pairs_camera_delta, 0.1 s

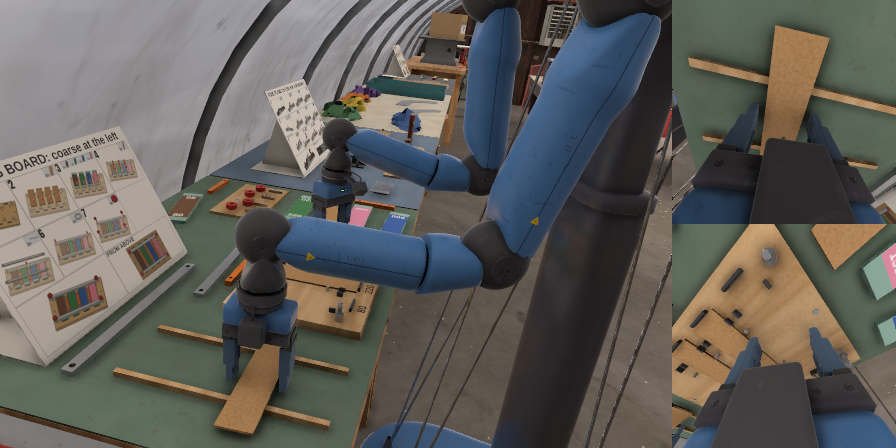R -13 17 1196, -9 92 37, 68 -21 70, 70. L -114 221 763, -9 92 38, -98 -15 14, 70. Base. Camera 530, 9 -92 -38

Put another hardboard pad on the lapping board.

R: position x=-4 y=-17 z=+41 rotation rx=-0.9 ry=+14.6 rz=+5.7 | L: position x=+0 y=+2 z=+1 rotation rx=-0.1 ry=+0.0 rz=+0.1 | base forward=+0 left=+0 turn_left=+0.0
